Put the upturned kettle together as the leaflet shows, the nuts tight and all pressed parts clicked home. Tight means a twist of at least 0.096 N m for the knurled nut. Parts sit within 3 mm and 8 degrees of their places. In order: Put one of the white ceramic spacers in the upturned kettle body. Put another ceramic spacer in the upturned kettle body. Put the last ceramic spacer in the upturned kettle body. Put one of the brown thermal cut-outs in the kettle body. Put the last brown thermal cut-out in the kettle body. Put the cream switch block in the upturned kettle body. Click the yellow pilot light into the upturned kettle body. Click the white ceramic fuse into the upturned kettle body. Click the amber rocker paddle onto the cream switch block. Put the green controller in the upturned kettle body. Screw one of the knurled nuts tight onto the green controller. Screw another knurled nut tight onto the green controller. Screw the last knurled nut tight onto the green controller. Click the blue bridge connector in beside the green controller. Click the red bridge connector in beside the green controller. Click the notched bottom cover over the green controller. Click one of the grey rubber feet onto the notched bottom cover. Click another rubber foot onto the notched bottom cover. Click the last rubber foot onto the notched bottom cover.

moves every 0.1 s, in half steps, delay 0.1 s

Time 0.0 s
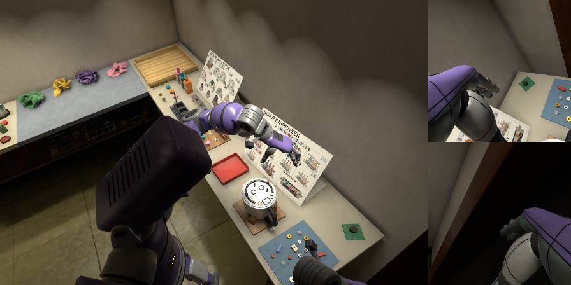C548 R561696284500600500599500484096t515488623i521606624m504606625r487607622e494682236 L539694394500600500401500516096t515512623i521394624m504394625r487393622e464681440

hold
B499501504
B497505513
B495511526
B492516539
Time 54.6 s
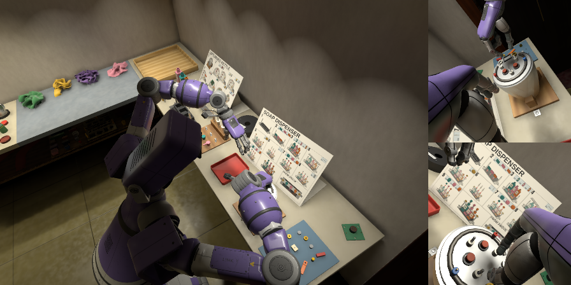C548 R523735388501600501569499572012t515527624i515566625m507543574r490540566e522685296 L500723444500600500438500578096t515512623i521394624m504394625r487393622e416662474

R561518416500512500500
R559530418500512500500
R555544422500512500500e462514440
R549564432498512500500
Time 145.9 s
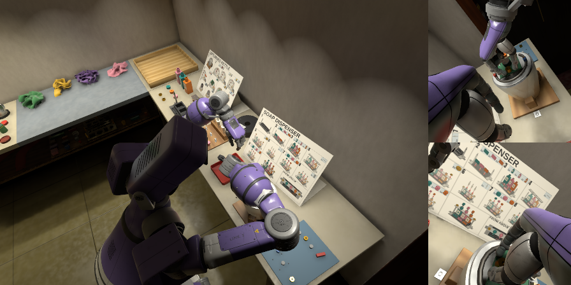C548 R516740405500600500588500548009t515530624i515564625m506545567r490541561e528684326 L500724443500600500438500578010t515471624i516435625m507457574r490459565e429719467

R530502478t499499500r500499503
R534502504t499499500
R516500530m500500502
R490500538m500500502r500500501e494494540
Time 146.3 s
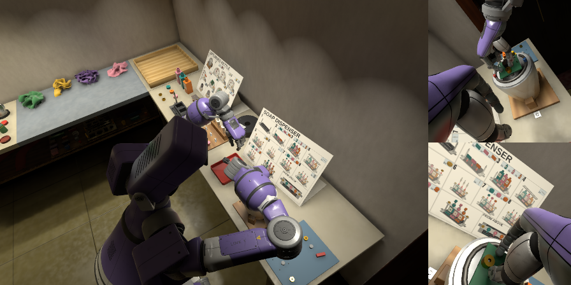C548 R521740403500600500588500547010t514529625i515564626m506543571r490540564e529684321 L500724443500600500438500578010t515471624i516435625m507457574r490459565e429719467

R470500522r500500501
R466500498t507506499
R484500472
R510500462t501501500m500500501r500500501
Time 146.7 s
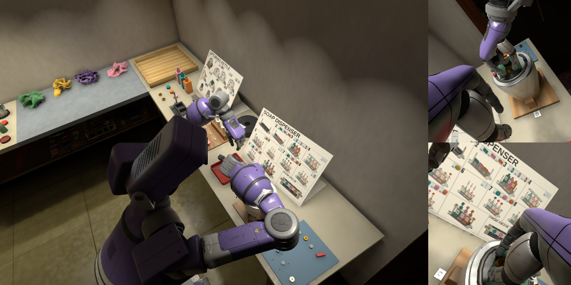C548 R516740405500600500588500547009t515530624i515564626m506543573r490540565e528684326 L500724443500600500438500578010t515471624i516435625m507457574r490459565e429719467

R530500478
R534500504t499499500
R514500530
R488500538e494494540
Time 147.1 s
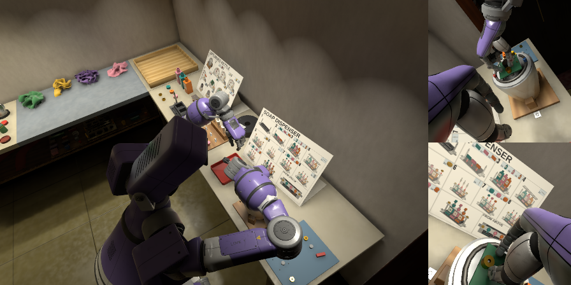C548 R521740403500600500588500547010t515528625i515564626m507543574r490540566e529684321 L500724443500600500438500578010t515471624i516435625m507457574r490459565e429719467

R470500522
R468500496t506506500
R486502470
R510500462t501501500
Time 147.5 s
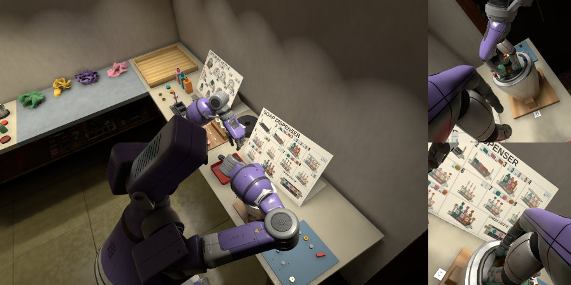C548 R516740405500600500588500547009t515529624i515564626m507543574r490540566e528684326 L500724443500600500438500578010t515471624i516435625m507457574r490459565e429718467

R530500478t499500500
R534500504
R514500530e498496520
R488500538e494494540
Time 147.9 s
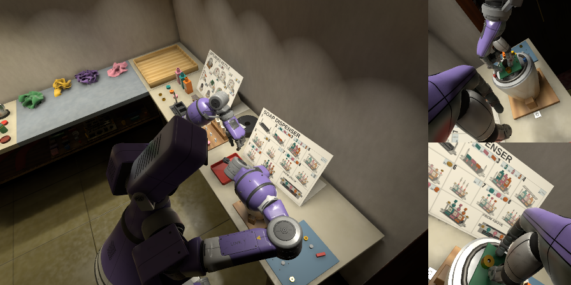C548 R521740403500600500588500547010t514529625i515564626m506543574r490540566e529684321 L500724443500600500438500578010t515471624i516435625m507457574r490459565e429718467

R470498522t503502500e494494534
R466500498t507505500
R484502472t504504499
R510500462t501501500
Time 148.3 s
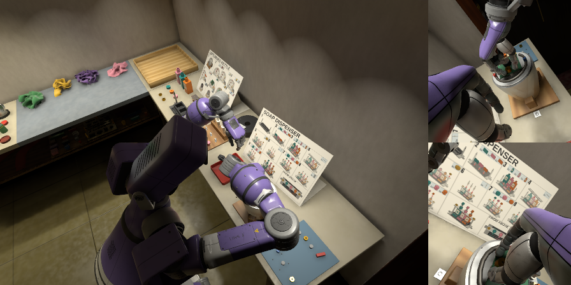C548 R516740405500600500588500547009t515529625i515564626m506543574r490540566e528684326 L500724443500600500438500578010t515471624i516435625m507457574r490459565e429719467

R530500476
R534500502
R516500530
R490500540
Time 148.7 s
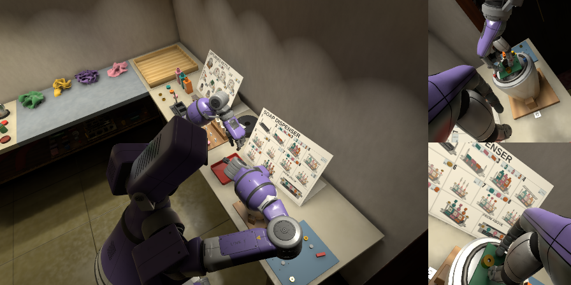C548 R521740403500600500588500547010t515529625i515564626m506543574r490540566e529684321 L500724443500600500438500578010t515471624i516435625m507457574r490459565e429718467

R470500522e494494534
R466500496t506506499e498492510
R484500470e502494480
R510500462
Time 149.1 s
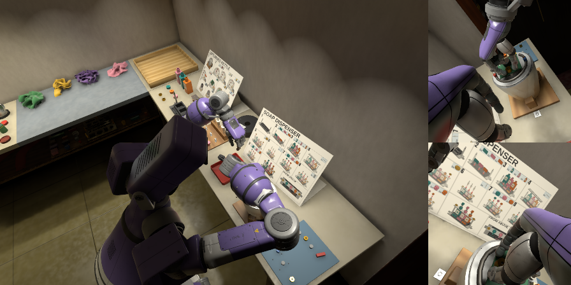C548 R516740405500600500588500547009t515530625i515564626m506543574r490540566e528683326 L500724443500600500438500578010t515471624i516435625m507457574r490459565e429719467

R530502478t499500500
R534502504
R516500530
R488500538
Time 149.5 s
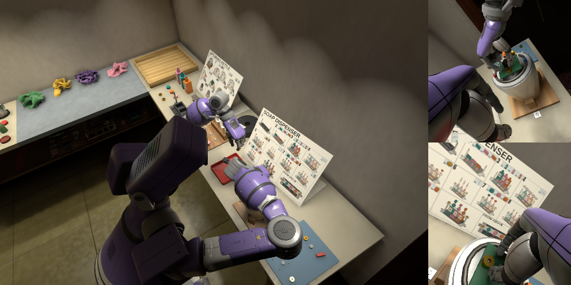C548 R521740403500600500588500547009t514529625i515564626m506543574r490540566e529684321 L500724443500600500438500578010t515471624i516435625m507457574r490459565e429718467

R470500522t504502500
R466500498t508505500
R486500472e502494482
R510500462t500501500e506492458
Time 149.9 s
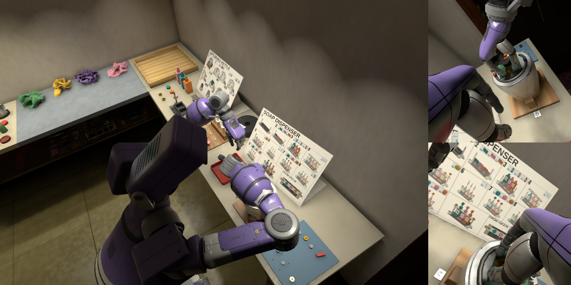C548 R516740405500600500588500547009t516529625i515564626m506543574r490540566e528684326 L500724443500600500438500578010t515471624i516435625m507457574r490459565e428718467

R530500476
R534500502
R514500530
R490500540
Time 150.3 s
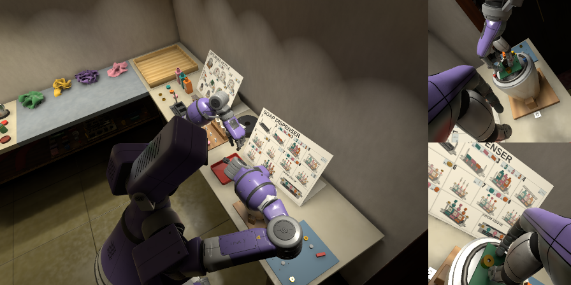C548 R521740403500600500588500547010t515529625i515564626m506543574r490540566e529684321 L500724443500600500438500578010t515471624i516435625m507457574r490459565e429718467

R470500522
R466500496t507506499
R484500472
R510500462t501501500e504494462
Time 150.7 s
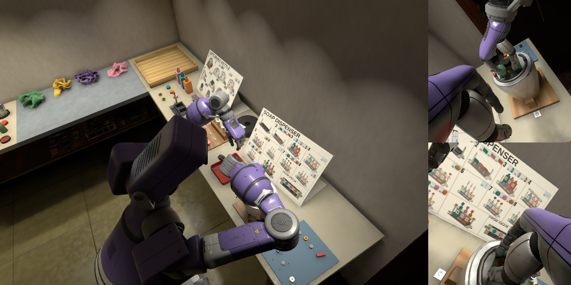C548 R516740405500600500588500547009t515530624i515564626m506543574r490540566e528684326 L500724443500600500438500578010t515471624i516435625m507457574r490459565e429718467

R530502478
R534502502t499499500
R514500530
R492500538
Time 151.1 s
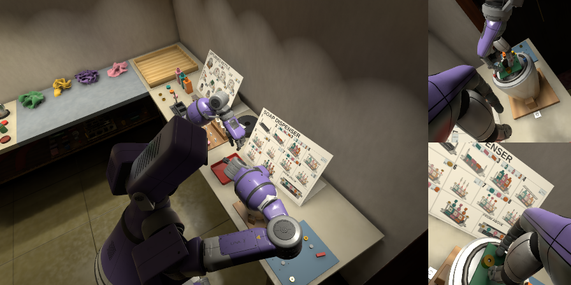C548 R521740403500600500588500547010t515529625i515564626m506543574r490540566e529684321 L500724443500600500438500578010t515471624i516435625m507457574r490459565e429718467

R484498516
R488500492t506506500
R496500484t504506499
hold
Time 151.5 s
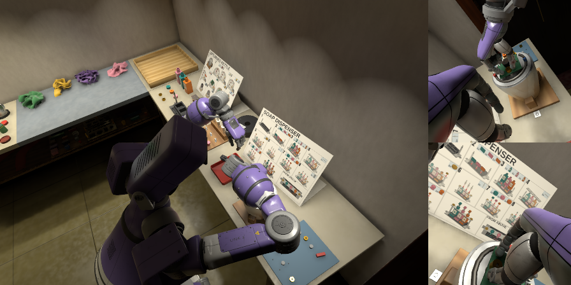C548 R518740405500600500588500547010t515528625i515564626m506543574r490540566e529684324 L500724443500600500438500578010t515471624i516435625m507457574r490459565e429718467

Rt500501500
hold
R498500500
R486500504t499500500
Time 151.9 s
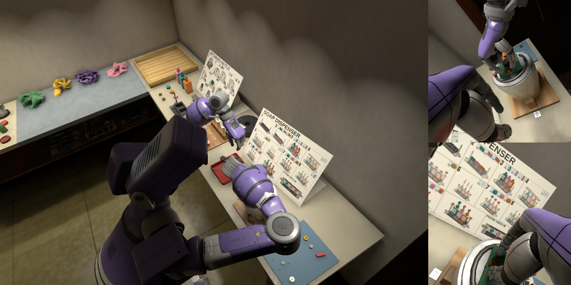C548 R518740404500600500588500547009t516530625i515564626m506543574r490540566e529684324 L500724443500600500438500578010t515471624i516435625m507457574r490459565e429718467

R478500506
R490502488
R512502472e504496468
R530502480e504494468
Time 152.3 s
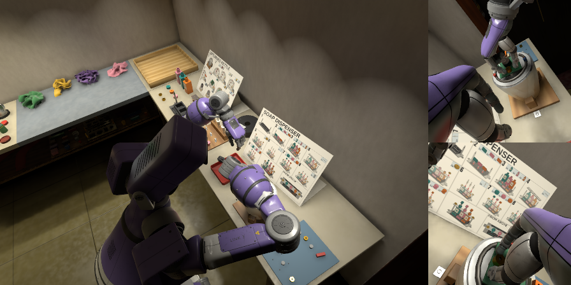C548 R516740403500600500588500547010t515530625i515568626m506543574r490540566e529684325 L500724443500600499438500578010t515471624i516435625m507457574r490459565e429718467

R534500504i500495499
R516500530i500499499
R490500538
R470500520i500501500
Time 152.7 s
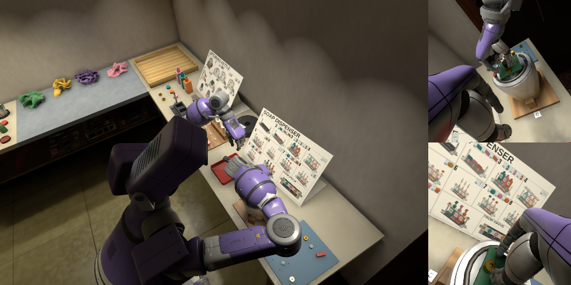C548 R521740405500600499588501547012t509526625i515563625m507543574r490540566e529684323 L500724443500600500438500578010t515471624i516435625m507457574r490459565e429718467

R464500498t508506499
R484500472
R510500462t501501500e504492462
R532502478e504494466
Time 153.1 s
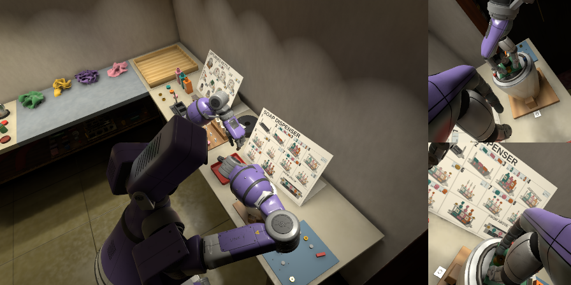C548 R516740404500600500588500547010t516530624i516568626m507543574r490540566e529684325 L500724443500600499438500578010t515471624i516435625m507457574r490459565e429718467

R534500504i500495499
R514500530i499498500
R488500538t499500500
R470500522
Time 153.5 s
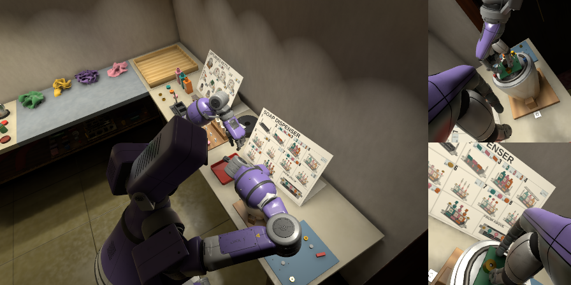C548 R521740405500600500588501547013t510525625i515564625m507543574r490540566e529684323 L500724443500600500438500578010t515471624i516435625m507457574r490459565e429718467

R466500496t506506499
R486500470
R510500462t501501500
R530502478
